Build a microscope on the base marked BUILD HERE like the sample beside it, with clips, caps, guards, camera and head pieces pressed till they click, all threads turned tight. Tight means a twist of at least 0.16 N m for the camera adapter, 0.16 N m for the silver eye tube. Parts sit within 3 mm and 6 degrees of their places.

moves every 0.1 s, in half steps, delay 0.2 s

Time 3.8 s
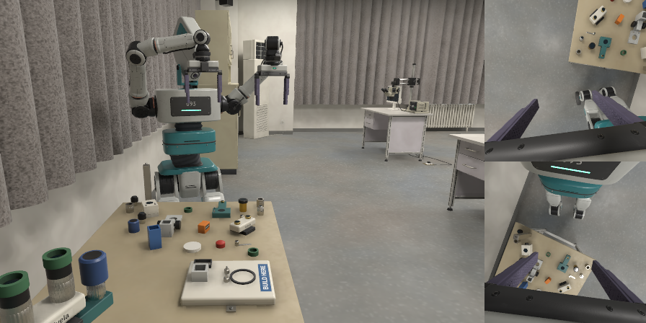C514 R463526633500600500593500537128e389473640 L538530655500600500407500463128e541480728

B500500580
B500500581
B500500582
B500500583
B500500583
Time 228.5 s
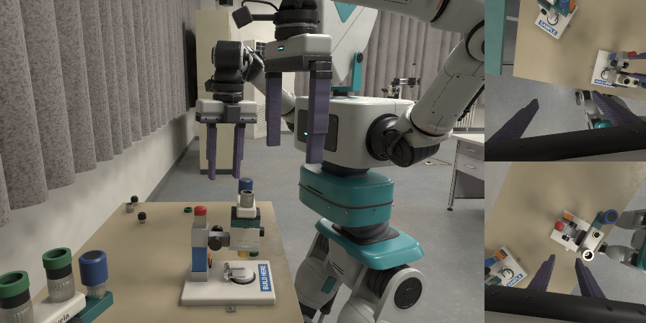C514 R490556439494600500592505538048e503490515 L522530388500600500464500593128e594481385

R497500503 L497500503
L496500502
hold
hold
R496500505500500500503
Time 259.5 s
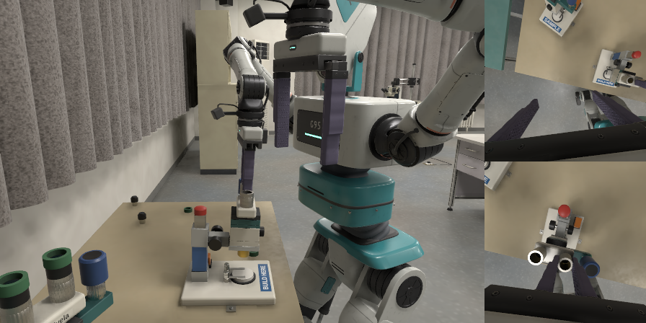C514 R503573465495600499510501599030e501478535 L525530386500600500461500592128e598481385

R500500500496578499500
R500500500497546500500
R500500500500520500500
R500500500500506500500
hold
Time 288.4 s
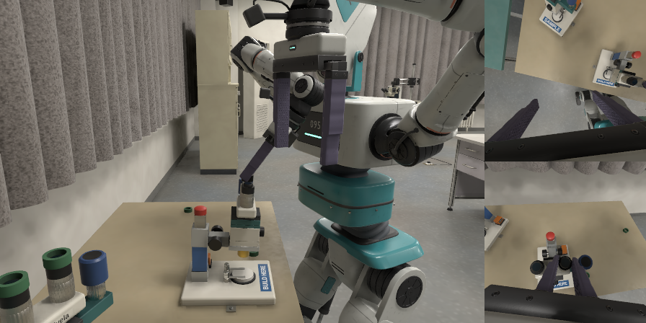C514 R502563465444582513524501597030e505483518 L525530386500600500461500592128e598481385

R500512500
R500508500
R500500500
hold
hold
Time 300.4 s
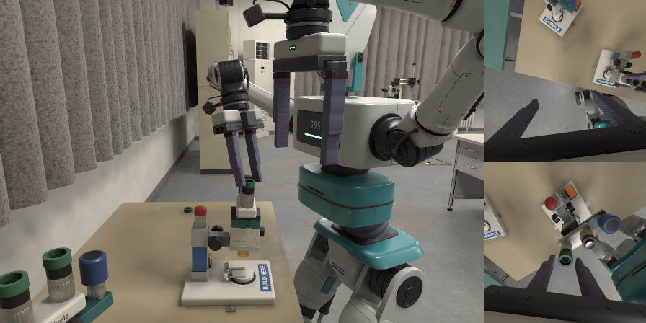C514 R505562448518596478569504572053e484498537 L525530386500600500461500592128e598481385

R497496503502500501500
R496488512504500501500
R489474530
R475456554503498503500
R463456581
R457474601505496504500
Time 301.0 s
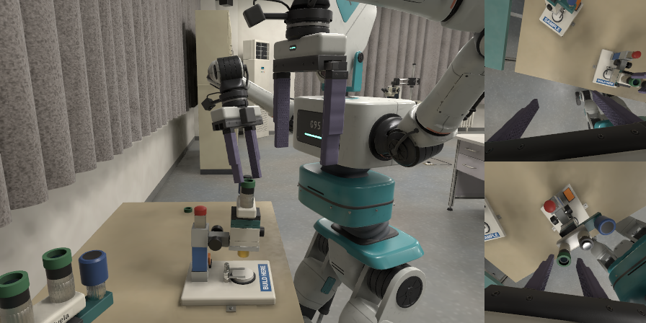C514 R503558452517596480569503573053e484496543 L525530386500600500461500592128e598481385

R451492612506496505500
R448500615506496505500
R448504615507496503500
R448512615507496503500
R450526614506496505500
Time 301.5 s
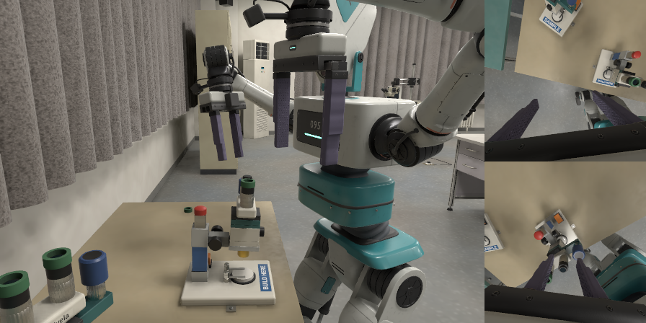C514 R490553481514598483566504575053e484499569 L525530386500600500461500592128e598481385

R451546609506496505500
R454564605507496503500e520544580
R457574599506496502500
R458576594505496504500
R458578594506496505500
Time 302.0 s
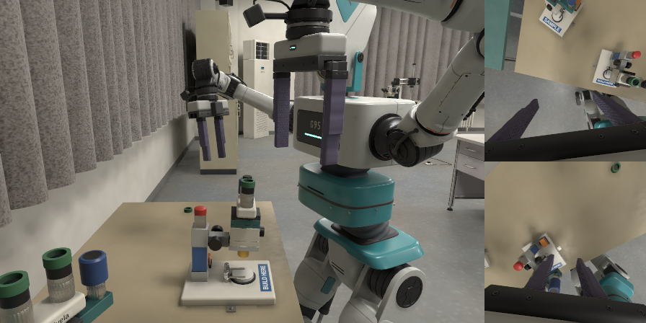C514 R478562508511599488563502577053e488509589 L525530386500600500461500592128e598481385

R458576594506498505500
R458576594505498504500
R458578594505496504500
R458578594506496505500
R458576594505498507500
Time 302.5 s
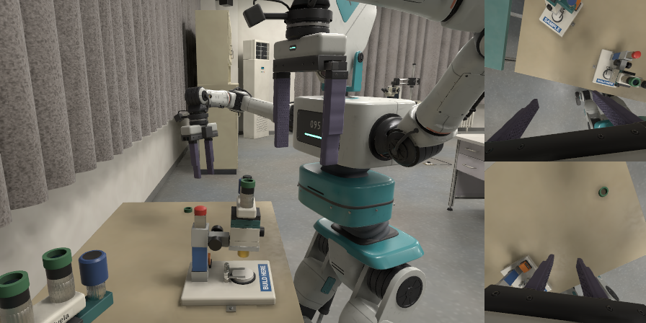C514 R465586537508599492561501580053e498526609 L525530386500600500461500592128e598481385

R459576593503498505500
R458576594503496505500
R458576594505496504500
R458576594506498505500
R459576593505498507500
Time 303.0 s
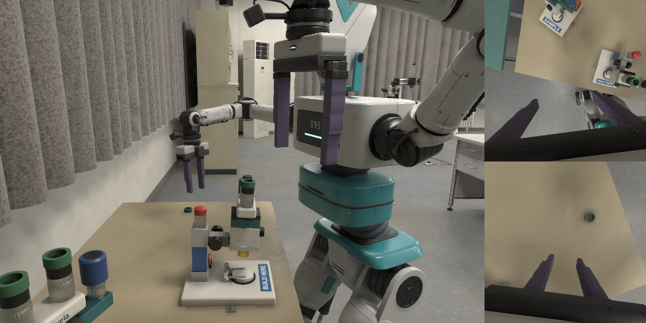C514 R454607564504600496558501582053e507533616 L525530386500600500461500592128e598481385

R461572587503496505500
R467560573503498505500
R474542551502498504500e495498496 Le502500501
R485522529
R491508511
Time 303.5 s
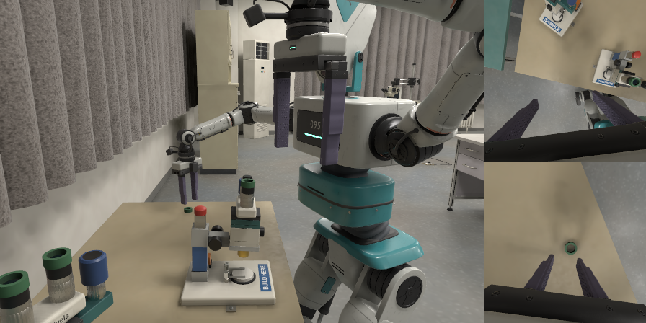C514 R444626587501600499556500583053e508536617 L525530386500600500461500592128e598481385

R499504504502500501500
R500500500
hold
hold
R500508497
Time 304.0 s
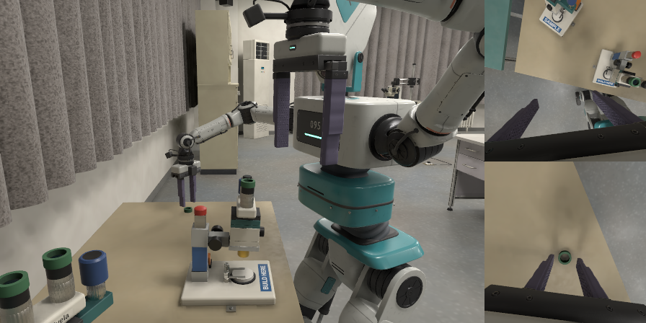C514 R443628589500600500555500583053e508535617 L525530386500600500461500592128e598481385

R501518498
R500530500
R500534500
R501528498
R500516500
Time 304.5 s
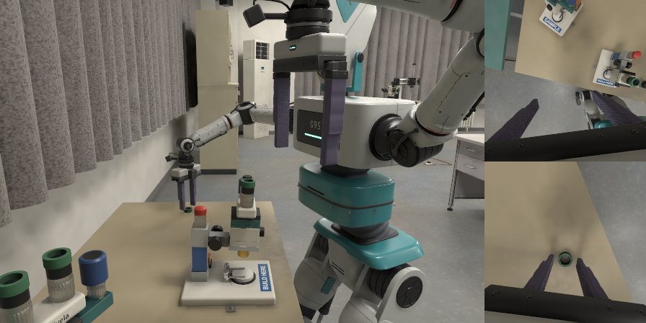C514 R443633589500600500555500583053e506536616 L525530386500600500461500592128e598481385

R500506500
hold
hold
hold
R500500500500500500460
R500500500500500500460
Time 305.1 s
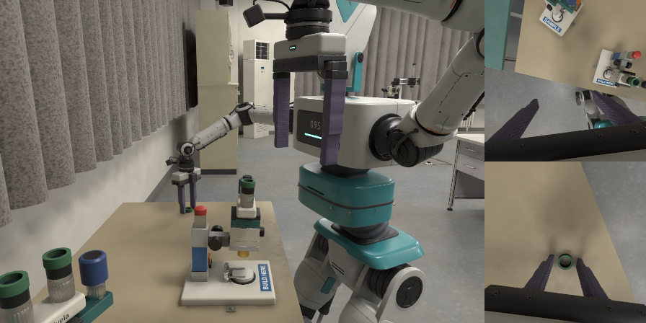C514 R443636589500600500555500583053e505536615 L525530386500600500461500592128e598481385

R500500500500500500460
R500500500500500500460
R500500500500500500490
R500500500500500500490
R500500500500500500490
hold
R501494496
R505484491
R514462473
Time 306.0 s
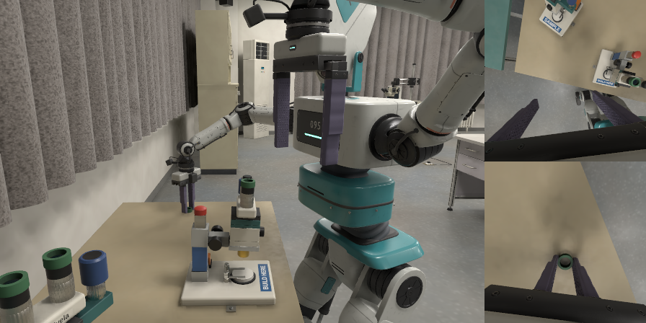C514 R443636589500600500555500583033e505536615 L525530386500600500461500592128e598481385

R525434446
R535416425502500501500
R541412417502498501500
R545414413
R546416411498498499500
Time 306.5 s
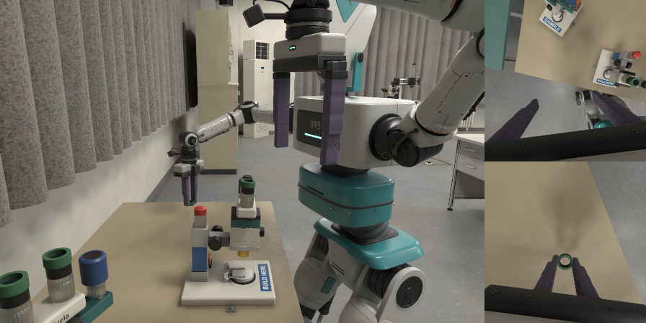C514 R448623578499600500555500583033e509535617 L525530386500600500461500592128e598481385

R544414410
R544414410498498499500e469468475
R544416410
R544414410501498498500
R546416408501498498500
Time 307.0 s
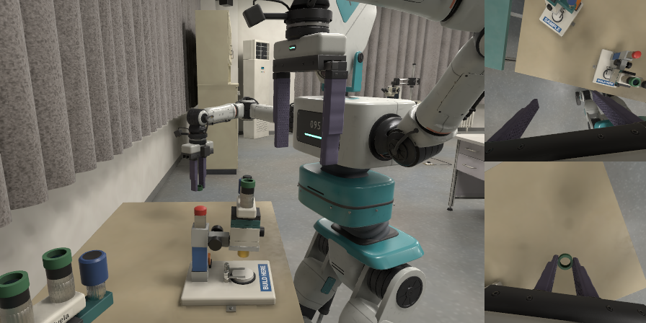C514 R461596551497600500553501584033e503528613 L525530386500600500461500592128e598481385

R546416408498498499500
R544414410497498500500e462440439
R543414411e467432432
R544416410500498500500
R544420407
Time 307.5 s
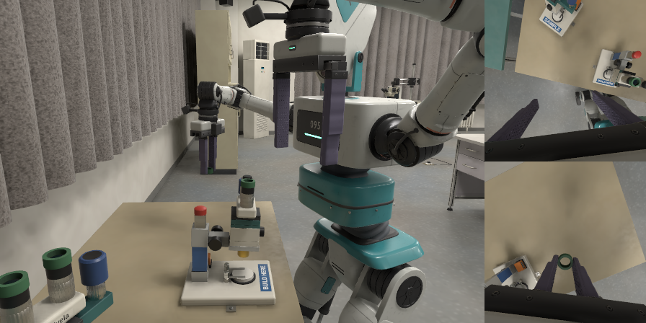C514 R472575529497600501552501585033e493517600 L525530386500600500461500592128e598481385

R548432402500498500500
R551450395497496500500
R553470389e492450396
R556488386499498502500e499456389
R555498387e503466387
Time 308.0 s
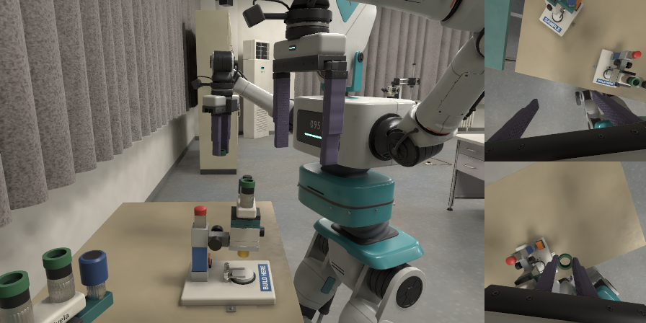C514 R487554499496600501550501587033e486496570 L525530386500600500461500592128e598481385

R555502390499498502500
R548508402497496500500
R537520422
R524524448
R513522472
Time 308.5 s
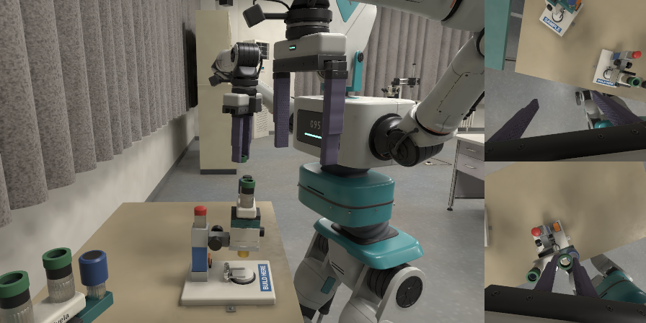C514 R500554472495600502548501587033e488490545 L525530386500600500461500592128e598481385

R504514488
R500506497
hold
hold
R500502500
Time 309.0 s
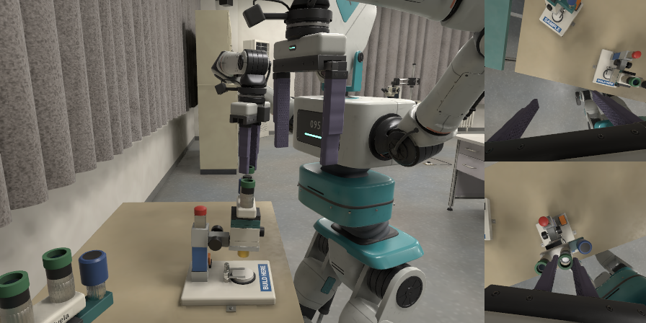C514 R504559464495600501548502588033e488491537 L525530386500600500461500592128e598481385

R500504500
R499508502
R499508502
R499508502
R500510500
R500512500
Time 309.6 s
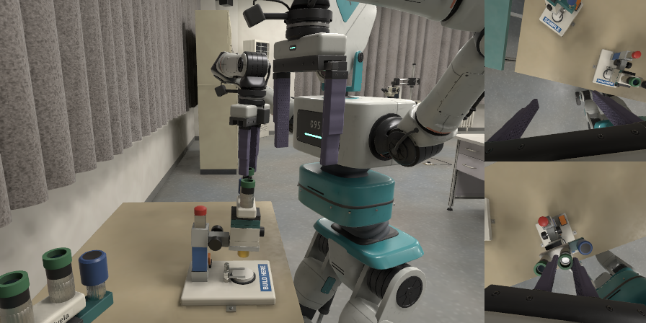C514 R504560465495600500548502588033e488492537 L525530386500600500461500592128e598481385

R500512500
R498510499
R498510499
R497512500
R497516500
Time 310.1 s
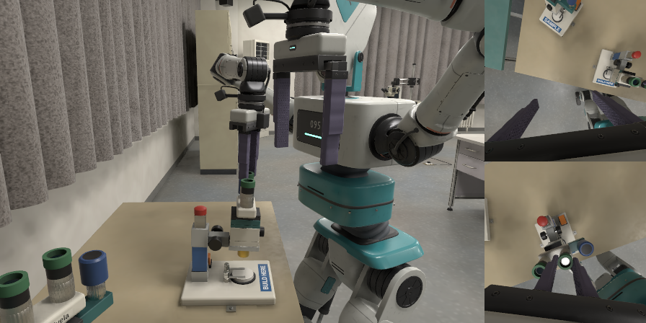C514 R504563465495600500548502588033e487493537 L525530386500600500461500592128e598481385

R497520500
R496524499
R494528501
R494532501
R497502497500500500500
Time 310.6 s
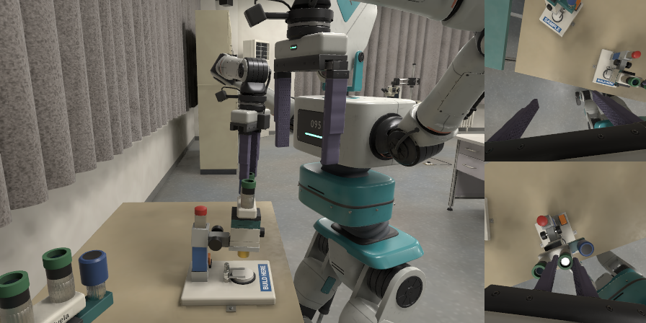C514 R504563465495600500548503588033e487493537 L525530387500600500461500592128e598481385

R494500498
hold
hold
hold
R498504499
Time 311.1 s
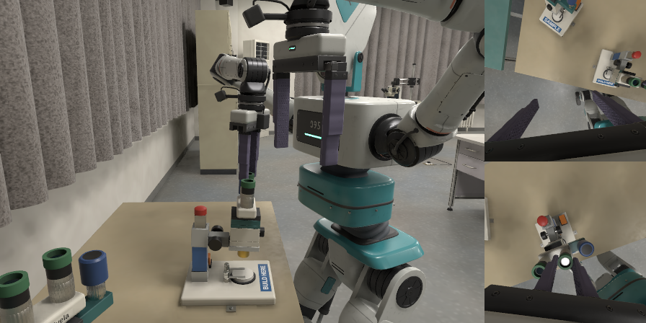C514 R504563465495600500548503588033e487493537 L525530386500600500461500592128e598481385

R500500500500500500500
hold
hold
hold
hold
R500500500500500500517
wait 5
R500496500
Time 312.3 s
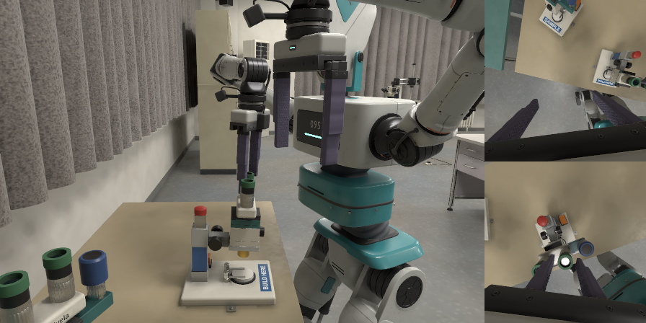C514 R504563465495600500548503588050e487493537 L525530386500600500461500592128e598481385

R499486502
R496472512
R495454532
R492454561501500498500
R489472591
